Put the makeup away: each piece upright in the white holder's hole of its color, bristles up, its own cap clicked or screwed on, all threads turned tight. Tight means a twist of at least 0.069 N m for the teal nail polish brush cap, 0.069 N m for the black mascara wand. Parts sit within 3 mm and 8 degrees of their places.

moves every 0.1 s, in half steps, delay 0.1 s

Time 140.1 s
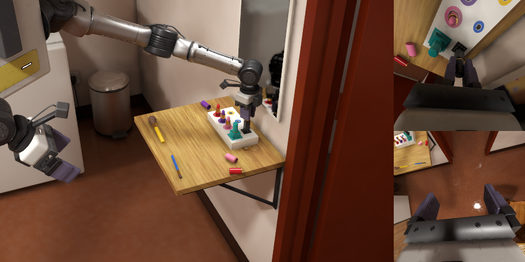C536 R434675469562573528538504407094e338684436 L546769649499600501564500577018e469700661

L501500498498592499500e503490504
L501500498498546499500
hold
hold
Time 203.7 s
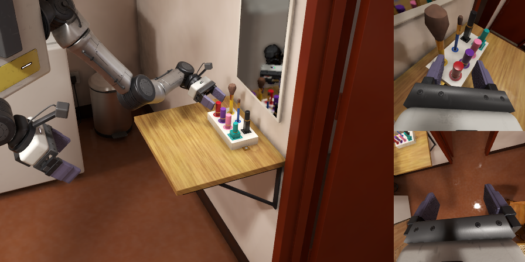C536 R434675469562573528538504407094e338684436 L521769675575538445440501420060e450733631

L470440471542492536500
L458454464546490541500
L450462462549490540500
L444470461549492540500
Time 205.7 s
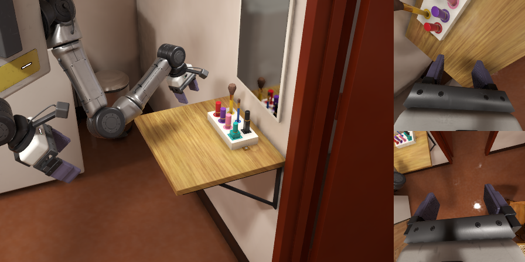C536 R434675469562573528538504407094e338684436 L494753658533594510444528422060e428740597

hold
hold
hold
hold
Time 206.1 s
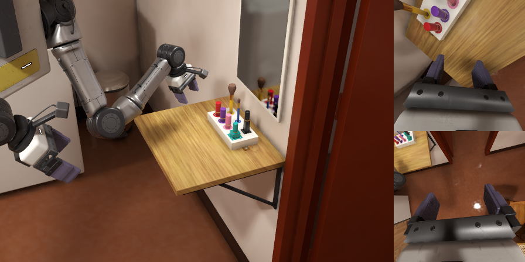C536 R434675469562573528538504407094e338684436 L494753658533594510444528422060e428740597

hold
hold
hold
hold
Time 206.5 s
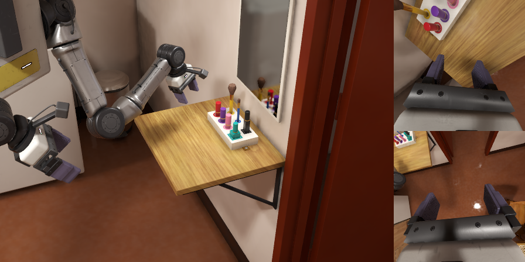C536 R434675469562573528538504407094e338684436 L494753658533594510444528422060e428740597

done
